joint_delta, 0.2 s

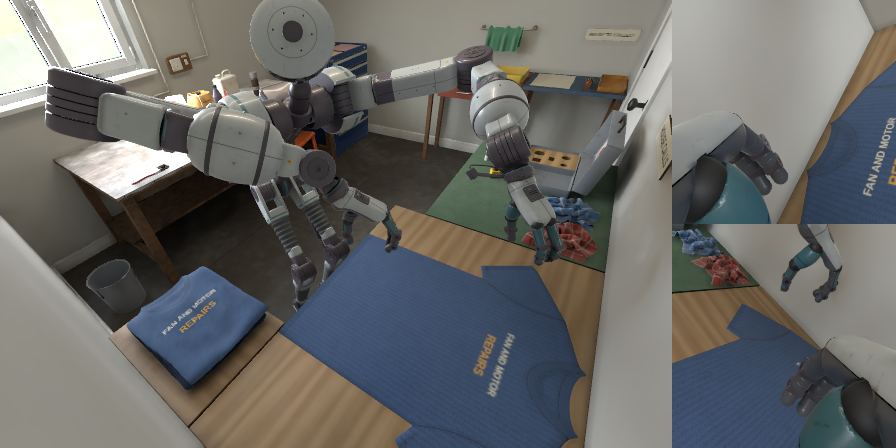R joints -10 131 38 128 85 -32 38, 621 -138 234, 1 -1 -100, 78 63 0, 83, tips 22 6 153, 30 111 155, 6 110 154. L joints 137 42 -111 95 68 -46 42, 890 150 215, 16 5 -99, -92 37 -13, 78, tips 21 -10 153, 29 -108 155, 6 -107 154. Torso joints 397. Base. Camera 1077 -550 797, -64 44 -63, 61 78 -8

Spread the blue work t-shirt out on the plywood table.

R477497511503567529365487t500508500i500497500m500497500 L486488499465525539421497t500497500i500502500m500501500 T498 B500500500
